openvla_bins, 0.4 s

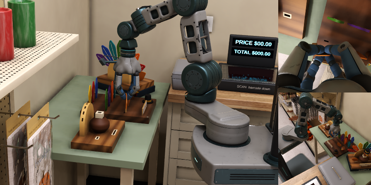R -52 11 1841, -5 96 27, 62 -18 76, 5, tips 0 -12 156, 12 0 156, 0 12 156, -12 0 156. Camera 721, 4 -94 -33

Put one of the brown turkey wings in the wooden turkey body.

121 144 64 140 6 91 0 128 128 128 128 128 128 128 128 128 128 128 128
